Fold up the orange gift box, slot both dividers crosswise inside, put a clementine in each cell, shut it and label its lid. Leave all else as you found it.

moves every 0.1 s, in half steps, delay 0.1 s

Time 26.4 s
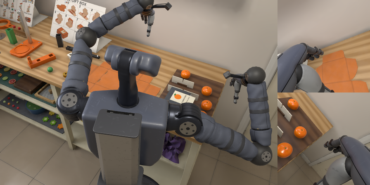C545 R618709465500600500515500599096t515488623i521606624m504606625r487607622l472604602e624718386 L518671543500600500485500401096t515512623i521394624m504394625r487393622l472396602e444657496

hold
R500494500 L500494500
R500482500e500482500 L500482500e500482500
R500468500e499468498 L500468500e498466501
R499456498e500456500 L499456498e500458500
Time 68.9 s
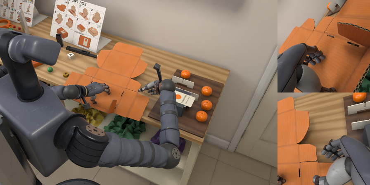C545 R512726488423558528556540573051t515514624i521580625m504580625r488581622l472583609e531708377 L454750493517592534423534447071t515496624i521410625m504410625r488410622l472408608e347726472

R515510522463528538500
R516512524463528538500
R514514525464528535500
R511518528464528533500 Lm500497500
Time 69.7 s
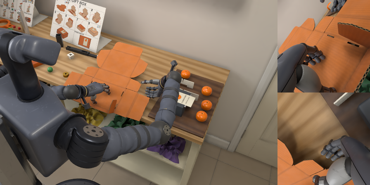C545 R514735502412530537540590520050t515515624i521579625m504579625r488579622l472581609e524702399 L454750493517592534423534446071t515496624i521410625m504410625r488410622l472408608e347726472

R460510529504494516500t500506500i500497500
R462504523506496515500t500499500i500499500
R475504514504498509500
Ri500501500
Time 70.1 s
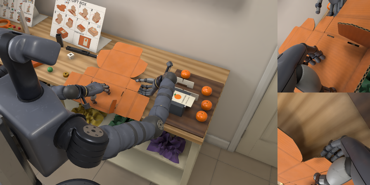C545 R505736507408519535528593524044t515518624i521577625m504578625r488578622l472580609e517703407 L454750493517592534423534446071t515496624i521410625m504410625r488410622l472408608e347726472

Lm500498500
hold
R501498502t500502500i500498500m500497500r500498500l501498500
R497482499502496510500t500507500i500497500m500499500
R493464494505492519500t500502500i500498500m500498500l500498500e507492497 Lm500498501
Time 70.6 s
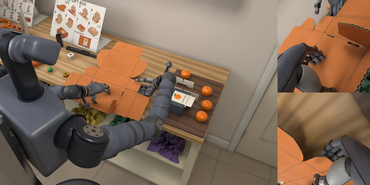C545 R504736507408518535528593525045t515517624i521577625m504577625r488578622l472580609e517703407 L454750493517592534423534446071t515496624i521410625m504410625r488410622l472408608e347726472

R487458494505492519500t500507499i500496500m500498500
R480460497505494518500t500498500i500499500m500499500
R471462503505496513500
R464468507504496509500
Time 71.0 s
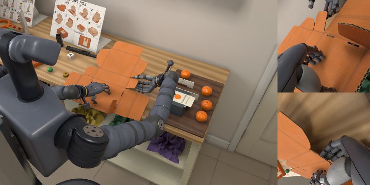C545 R501726505405504531514595529038t515522624i521575625m504575625r488576622l472578609e518703406 L454750493518592534423534447071t515496624i521410625m504410625r488410622l472408608e347726472

R458478514502498506500
R461486515
R496496501499500498500
R537506486498502494500
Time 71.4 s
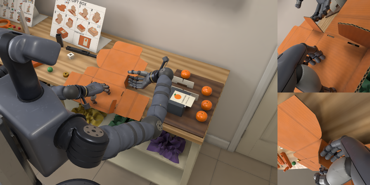C545 R493720507404500529509595531042t515519624i521576625m504576625r488576622l472578609e516704407 L454750493518592534423535447071t515496624i521410625m504410625r488410622l472408608e347726472

R557516482497504493500 Lt499499500
R554524485496502491500
R542538497496502491500
R531552507497504493500
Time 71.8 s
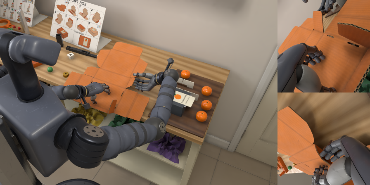C545 R502723504405505531515594529041t515519624i521575625m504576625r488576622l472578609e519703404 L454750493517592534423534446071t515496624i521410625m504410625r488410622l472408608e347726472

R517556515498502494500
R503548518498502494500
R477530524
R456512530501500502500
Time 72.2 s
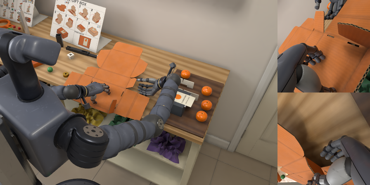C545 R506734506406510532520594528041t515519624i521575625m504576625r488576622l472578609e517702408 L454750493517592534423534446071t515496624i521410625m504410625r488410622l472408608e347726472

R447506529500498504500 Lm500501500
R447506529500498504500t499504500
R453504527
R457500523501500502500 Lt500498501m500501500
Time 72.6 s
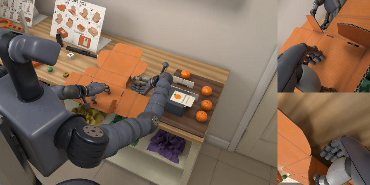C545 R496736511405508531518594528042t515518624i521575625m504576625r488576622l472578609e511703412 L454750493517593534423534446072t515497624i521410625m504409625r488410622l472408608e347726472

R459500520501500504500
R462502519 Lm500501500
R477502513 Lt500499500i500501500
Lt500494500i500504500m500502500
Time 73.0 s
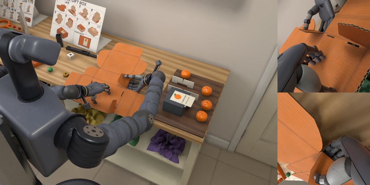C545 R487735516405506531515594529041t515519624i521575625m504576625r488576622l472578609e507704415 L454750493517592534423534447072t515497625i521410625m504409625r488410622l472408608e347726472

Lt500489500i500507500m500503500
R501502504501498502500 Lt501485500i500507500m500505500
Lt501488500i500502500m500504500
Rt500499500 Lt500492500i500499500m500502500
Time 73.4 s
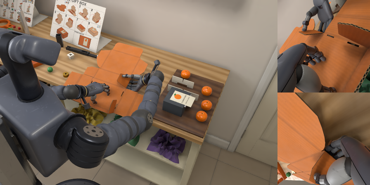C545 R486735516405505531515594529041t515519624i521575625m504576625r488576622l472578609e506703416 L454750493517593534423534446067t515495625i521416625m504411625r488410622l472408608e347726472

R501502502 L501514508t500495500i500497500
Lt500496500i500497500
R501504502i500496500m500495500r500494500l500496500 Lt500498500i500496500m500499500
R501506504
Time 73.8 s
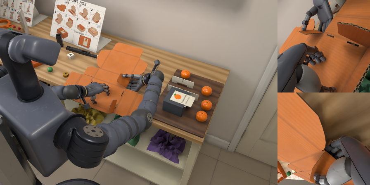C545 R486735516405505531515594530042t515518624i521575625m504576625r488576622l472578609e506703416 L454750492517593534423534447066t515495624i521415625m504412625r488410622l472408608e347726472

R502508506i500496500m500495500r500494500l500496500e503492501 Lt500499500i500497500
R502506506i500495500m500501500r500499500l500496500e505490502
R503506503l500495500e504494500
R501506504i500498500l500495500e503496501
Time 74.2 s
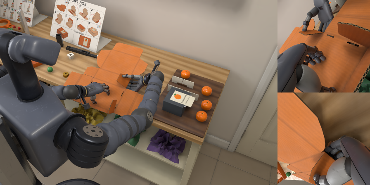C545 R486736516405505531515594530038t515517624i521570625m504571625r488570622l472572609e507702416 L454750493517592534423534447068t515496624i521413625m504412625r488410622l472408608e347726472

R501508504t501513498i500496499m500496499r500497499e503494501 Li500498500
R501508504t501518497i500494498m500494499e503494501 Lt500499500
R502508506t501508499i500498499m500496500r500498499e501494502
R502508506t500501500i500496499m500497500l501497500e499494503
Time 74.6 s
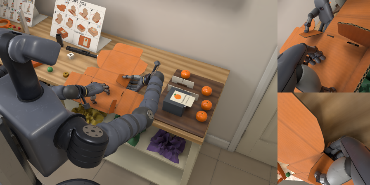C545 R486737517405505531515594530026t515526623i521566625m504569625r488569621l472568610e507701417 L454750493517593534423534446068t515496624i521412625m504412625r488410622l472408608e347726472

R501506504t500499501i500496500m500497500l501496500e501494502
R501506504t500501500i500498500e501494502
R501506504t500503499i500499500l500498500e501496502
R501508504t500504499i500498500m500498500l500498500e501496502
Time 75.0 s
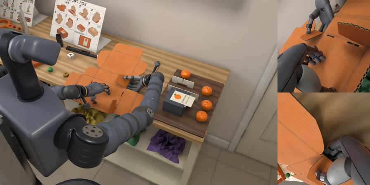C545 R486738517405505531515594530022t515527624i521563624m504565625r488568621l473564610e508700417 L454750493517593534423534446069t515496624i521412625m504412625r488410622l472408608e347726472

R501508504e499494503
R501508504t500503500e499494503
R501508504t500503500i500499500m500499500l500499500
R501506504t500503500i500499500l500498500
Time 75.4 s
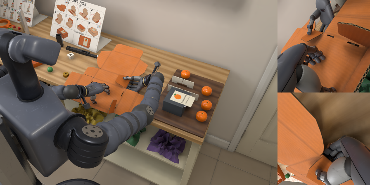C545 R486739517405505531515594530019t515529623i521561624m504564625r488568621l473562609e508698418 L454750493517593534423534446069t515496624i521411625m504412625r488410622l472408608e347726472

R501506504t500504499i500498500m500499500
Rm500498500l500498500
Rt500504499
Ri500499500
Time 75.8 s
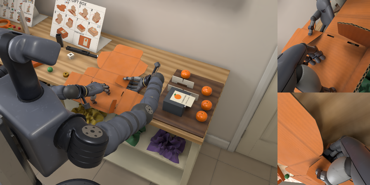C545 R486740517405505531515594530016t515530623i521559624m504562625r488568621l473560609e507698419 L454750493517593534423534446069t515496624i521411625m504411625r488410622l472408608e347726472

Ri500499500l500499500 L501502502500500500500
Rt500504500i500499500m500499500
Rt500504499i500497499
Rt501506499i500496499m500498500l500499500
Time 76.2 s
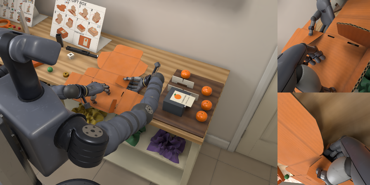C545 R487740518405505531515594529014t515532623i521559625m504561625r488568621l473559609e507698419 L454750493516593533423533446070t515496624i521411625m504411625r488410622l472408608e348726472

Rt501507499i500494499m500498500
Rt501507498m500498499l500499500 Lt500500501
Rt501507498i500494498m500497499l500498500 L500506504
R501500502t500508498i499494498m500497500l500498500 L501514508
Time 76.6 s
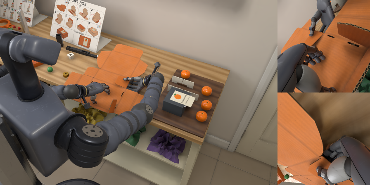C545 R487740518405505531515594529007t516536623i521556625m504559624r488568621l473558609e507698419 L454750493517593533423533446070t515496624i521411625m504411625r488410622l472408608e347726472

Rt500508498i499494498m500497500 L502518512
Rt501509497i500493498r500499500l500499500 L500518511501500502500t500499500
Rt501510497i500491497m500497499l500498500 L500520511i500499500m500498501
Rt501512496i500490497m500496499
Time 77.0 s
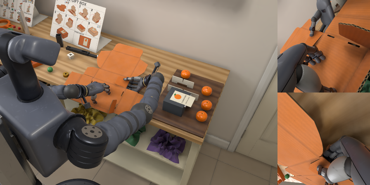C545 R487740517405505531515594530003t516538622i521555624m504556624r488568621l472556609e507698419 L454750493517593533423533446071t515497625i521411625m504412625r488410622l472408608e348726472

Rt501513495i499490496r500499500
Rt501515494i499489495m500495498l501498499 Lt499498500i500498500m499497501
Rt501516494i499488495r500499500 Lt499497500
Rt501517493r500499500
R502504506 Lm499496501
Rt501519492i498486494m500494497r500498500l500499500 Lt499496500
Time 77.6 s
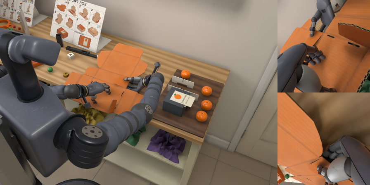C545 R487740517405505531515594530002t516538623i522554625m504555624r488566621l473554609e507698419 L455750493517593533423533446072t515498624i521410625m504412625r488410622l472408608e348726472

Rt502520491
Rt502521491i499485494m500493497r500498500 L500518511i500501500
Rt502519493i500486495m501494498 Lt499496501m500496501
R499500503t501508497i500494498m500497499
R499496503t500499500i499501500m500501500r500502500l500501500e512496493 Lm500495501
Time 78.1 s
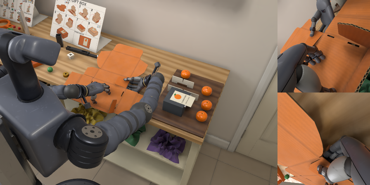C545 R487740518405505531515594530001t515538623i520554625m504555625r488564621l472554609e506697420 L454750493516593533423533446071t515497624i521410625m504411625r488410622l472408608e348726472

R499494503498500501500t500498500i500502500m500502500r500503500l500502500 Lt499495501
R499494503t500497500i500503500m500503500r500505500l500503500
R498496501t500497500i500504500m500504500r500505500l500503500
R499496503t500488500i500512499m500510499r500511500l500513500
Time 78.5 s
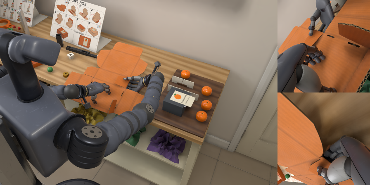C545 R487739517405505531515595529008t515535623i520558625m504558625r488567621l472558610e508697418 L454750493517593534423534446071t515497625i521410625m504411625r488410622l472408608e348726472

R499496503t500483501i500517499m500513499r500511501l501519499 Lm499494502
R501496502t500482501i501513500m500514500r500506501l502516498 Lt499494500
R503498501t500490501i501505501m500507501r500499500l501506499
R501498502t500499501m500501501r500495500
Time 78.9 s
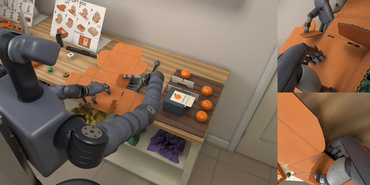C545 R486737517405505531515595529039t515519624i520574625m504572624r488578622l473576609e510697417 L454750493516593533423533446071t515496625i521410625m504410626r488410622l472408608e348726472

R501498502t500503500i500498500 Lm500496500
R503498501t500502500i500501500m500501500r500501500l500501500 Lt500495500
R518500495499500498500r500502500
R537502486499502496500
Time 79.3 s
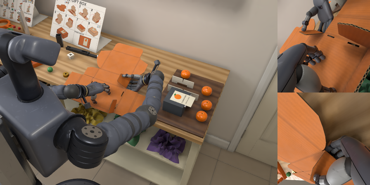C545 R486736516405505531515595529042t515517624i521574626m504575626r488575622l473577609e511698416 L454750493516593533423533446071t515497624i521410625m504410626r488410622l472408608e348726472

R548502481499502496500
R550504480499502496500e527492481 Lm500497500
R554502479t500501500e527488481 Lt499494501
R562502476499502496500e526492479
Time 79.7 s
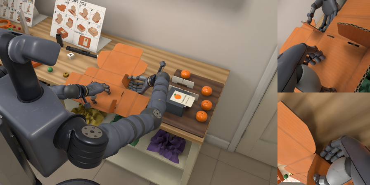C545 R495736512406508532518594528043t515517624i521575626m504575625r488576622l473578609e516697412 L454750493516593533423533446071t515497624i521410625m504409626r488410622l472408608e348726472

R564494471498502494500e532492472
R562480465
R551456459 Lm500498500
R538434455 Lm500498501
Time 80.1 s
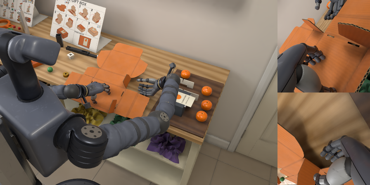C545 R508733505406511533521594527042t515518624i521575626m504575625r488576622l473578609e524695405 L454750493516593533423533446071t515496625i521410625m504409625r488410622l472408608e348726472

R523448470
R509482490 Lt499493500
hold
Lm500499500
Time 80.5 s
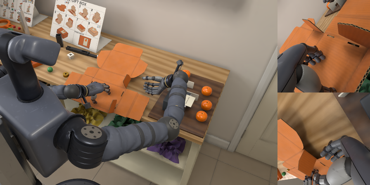C545 R514723497406512533521594527042t515518624i521575626m504575625r488576622l473578609e531693397 L454750493516593533423533446071t515497624i521410625m504409625r488410622l472408608e348726472

hold
hold
R497500497508484482500t500494500i500507500m500506500r500506500l500505500 L501520513495500504500m500499501
R489498489516468464500t500486500i500514500m500514500r500514500l499514499 L503520514490500506500
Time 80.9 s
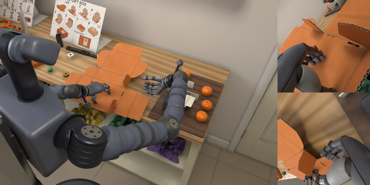C545 R514723498406511533521594527042t515518624i521575626m504575625r488576622l473578609e531693397 L454750493516593533423533446071t515497624i521410625m504409625r488410622l472408608e348726472

R486496486520462458500 L504520516486500508500m500500501
R486496486521462460500 L501520514486500508500
R485498484519462460500l500502500e515480488 L501520514486500508500
R485496484521462460500 L501520514486502508500t499492501m500500501
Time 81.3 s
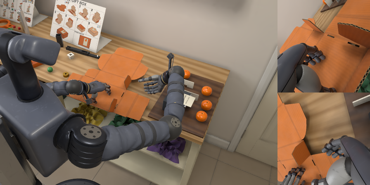C545 R511723493407536511537580548069t515505625i521589626m504589625r488589622l472591608e533690396 L455750493511597523421523442071t515497624i521410625m504409625r488410622l472408608e351725475

R485496484521464460500 L501520513486502508500
R483496483521464460500 L501520513486500508500t499492501
R483496483521462460500 L500520511486500508500
R481498484519462460500 L500520511486500508500t499491500
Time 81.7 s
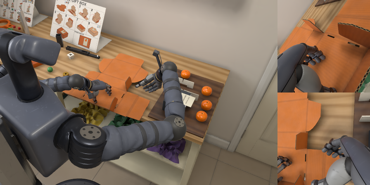C545 R507722488423563495542557571070t515504624i521589626m504589625r488590622l472592608e536686392 L455751494505599511420511441071t515497625i521410625m504410626r488410622l472408608e354724479

R482498481519464460500 L500520511484500508500
R479498480521462460500 L501514508486500508500t499494500i500497500m500497500r500497500l500498499
R479498480521462460500 L500488506493502505500t499495501
R479498478519462460500e512482482 L497456503t500502500i500498500
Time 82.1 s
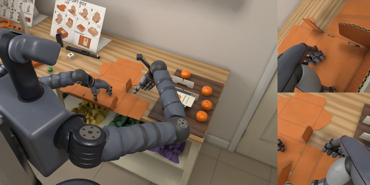C545 R504722483449585488532532589070t515504624i521589626m504589625r488590622l472592608e538684388 L455751495500600500420500440066t515492625i521410625m505411625r488409622l472408608e358723482

R480496476519464460500 L499416503t500506500e519474531
R479496474521464460500 L495400504497498497500t501499499i500505500m500504499r500504500l500508502e518468536
R479498474521462460500 L469416525491490488500t501490499i500512500m500511499r500512500l500516502e474468521
R480500476520464462500 L439446547483484479500i500512500m500512500r500512500l500511501
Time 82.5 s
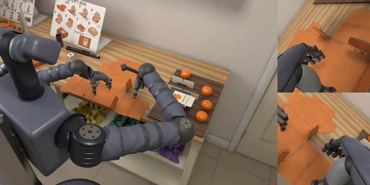C545 R501722478481598492512510599070t515504624i521589626m504589625r488590622l472592608e541680384 L455736496500600498420499440071t515495625i521409625m504408626r488408622l472409608e361718488

R486498486513478478500 L419472563476478471500t500496500i500511500m500512500r500512500
L409488570472476468500t500497500i500505500m500505500r500505500l500502500
L409494570472476468500t500497500i500504500m500505500r500504500e378456444
L412494571474474467500e404470436
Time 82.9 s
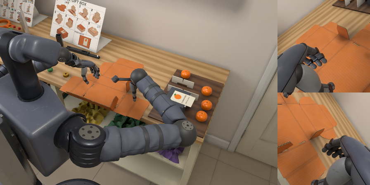C545 R498722475500600501495499600070t515504624i521589626m504589625r488590622l472592608e542680381 L439728508521596483431503428047t515485624i521423625m504422625r488423622l472420609e337709484

L412496571474474467500t500497500i500503500m500501500e431490432
L410496571474474467500t500489499i500507499m500503499e457510433
L407496570474474467500t500498500i500501500m500501500e479526440
L413498564475476469500t500502500i500497500m499500500
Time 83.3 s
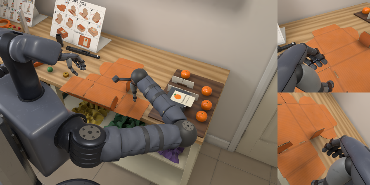C545 R499722475499600500496500600070t515504624i521589626m504589625r488590622l472592608e542680381 L421726523549583472447503416038t515479624i521428625m504425625r488424622l472422609e321706469

L448500537485484482500m500499501
R500500500
L502500499500500500500
hold
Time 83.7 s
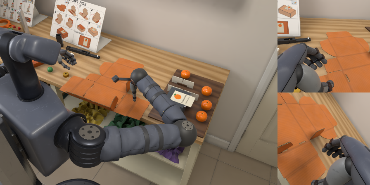C545 R499722475499600500496500600070t515504624i521589626m504589625r488590622l472592608e542680381 L409725532564571470457499409041t515481624i521425625m504425626r488424622l472422609e320710463

hold
R500500500499500498500
hold
R478504509
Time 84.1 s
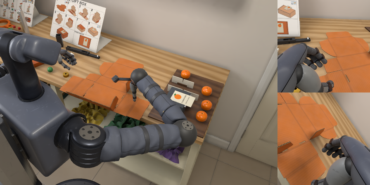C545 R499722475500600500496500600070t515504624i521589626m504589625r488590622l472592608e542680382 L409725532564571470457500410041t515481624i521425625m504425626r488424622l472422609e320710463

R437510526
R411514541
R402514547
R403516544498500501500e450510582
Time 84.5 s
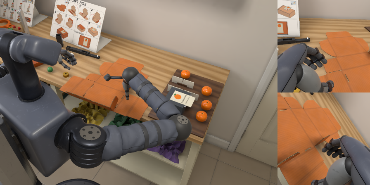C545 R487724480500600500496500600070t515504624i521589626m504589625r488590622l472592608e538682392 L409725532564571470457500410041t515481624i521425625m504425626r488424622l472422609e320710463

R404516541e445506579
R404512541
R404514541499500498500
R418530536
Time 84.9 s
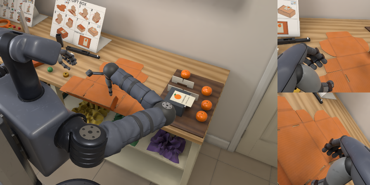C545 R466727490500600499496501600070t515504624i521589626m504589625r488590622l472592608e525684409 L409725532564571470457500410041t515481624i521425625m504425626r488424622l472422609e320710463

R439560526
R465584514
R487596505e479546495
R500586500e489538489
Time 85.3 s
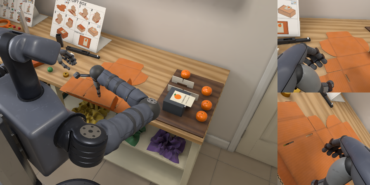C545 R452739496501600498496502600070t515504624i521589626m504589625r488590622l472592608e513691418 L409725532564571469457500410041t515481624i521425625m504425626r488424622l472422609e320710463

R502558499e494526490
R501530497504500499500
R500520496509500495500
R500518496510500492500i500502500m501502501
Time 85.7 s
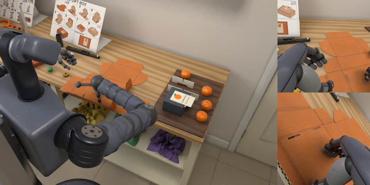C545 R451751496501600501496499600069t515504624i521588625m504588625r488590622l472592608e511697416 L409725531564571470457500410041t515481624i521425625m504425626r488424622l472422609e320710463

R500518494512500491500
R502518493514500492500
R502518493516500492500i501502499m501502500
R502518495516500492500t501500500i501501500m501502500
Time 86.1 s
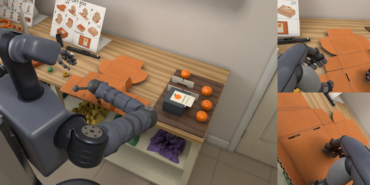C545 R451751496506599511495490599071t514504624i521590625m504589625r488590622l472592608e512699415 L409725532564571470457500410041t515481624i521425625m504425626r488424622l472422609e320710463

R502518495516500492500i500499500m501503500
R502518495516500492500t502500501
R503518497516500492500
R505520496516500492500t502501501m500502501e500514489
